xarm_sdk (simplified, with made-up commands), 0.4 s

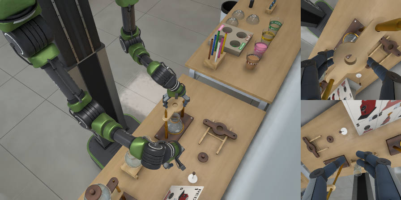R 591 -62 290, -2 16 -99, -15 -98 -15, 26, tips 0 -22 145, 12 21 147, -12 21 147. L 389 185 249, -1 -1 -100, 76 65 -2, 75, tips 0 46 145, 12 -46 146, -12 -47 146. Base. Camera 854 -381 1286, -45 39 -80, 71 70 -6
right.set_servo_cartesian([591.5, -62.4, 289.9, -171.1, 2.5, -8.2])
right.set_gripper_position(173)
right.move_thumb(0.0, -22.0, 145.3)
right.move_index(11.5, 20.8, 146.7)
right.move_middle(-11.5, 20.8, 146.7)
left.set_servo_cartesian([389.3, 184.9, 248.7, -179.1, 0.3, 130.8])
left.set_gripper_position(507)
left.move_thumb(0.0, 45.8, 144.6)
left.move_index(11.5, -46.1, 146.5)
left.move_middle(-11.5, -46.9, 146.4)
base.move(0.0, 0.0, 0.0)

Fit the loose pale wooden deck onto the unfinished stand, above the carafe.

right.set_servo_cartesian([591.6, -62.5, 289.9, -171.1, 2.5, -8.2])
right.set_gripper_position(176)
right.move_thumb(0.0, -22.3, 145.3)
right.move_index(11.5, 20.7, 146.8)
right.move_middle(-11.5, 20.7, 146.8)
left.set_servo_cartesian([389.4, 184.8, 186.8, -179.2, 0.5, 130.8])
left.set_gripper_position(406)
left.move_thumb(0.0, 16.2, 139.7)
left.move_index(11.5, -23.2, 144.4)
left.move_middle(-11.5, -21.9, 144.1)
base.move(0.0, -0.1, 0.0)
